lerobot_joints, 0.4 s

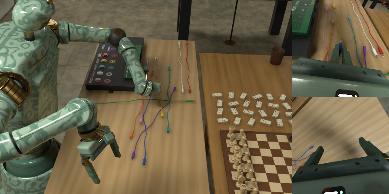R joints 137 82 -108 115 -131 110 -161, 485 -444 1002, 32 -13 -94, -39 -92 -1, 110. L joints 96 20 -116 79 105 -138 17, 585 296 799, 17 84 -51, 98 -20 1, 10. Torso joints 223. Base. Camera 664 -1176 1840, -6 79 -60, 100 9 1
{"right_j1.pos": 137.2, "right_j2.pos": 81.9, "right_j3.pos": -108.2, "right_j4.pos": 114.6, "right_j5.pos": -131.0, "right_j6.pos": 109.6, "right_j7.pos": -161.1, "right_grip.pos": 100, "left_j1.pos": 96.1, "left_j2.pos": 20.4, "left_j3.pos": -116.4, "left_j4.pos": 79.1, "left_j5.pos": 104.7, "left_j6.pos": -138.2, "left_j7.pos": 16.8, "left_grip.pos": 9, "t1.pos": 222.9, "forward.pos": 0.0, "left.pos": 0.0, "turn_left.pos": 0.0}

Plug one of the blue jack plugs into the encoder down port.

{"right_j1.pos": 137.2, "right_j2.pos": 81.9, "right_j3.pos": -108.2, "right_j4.pos": 114.6, "right_j5.pos": -131.0, "right_j6.pos": 109.6, "right_j7.pos": -161.0, "right_grip.pos": 100, "left_j1.pos": 110.4, "left_j2.pos": 34.0, "left_j3.pos": -109.2, "left_j4.pos": 88.1, "left_j5.pos": 123.5, "left_j6.pos": -137.2, "left_j7.pos": 14.3, "left_grip.pos": 0, "t1.pos": 223.1, "forward.pos": 0.1, "left.pos": -0.2, "turn_left.pos": 0.0}
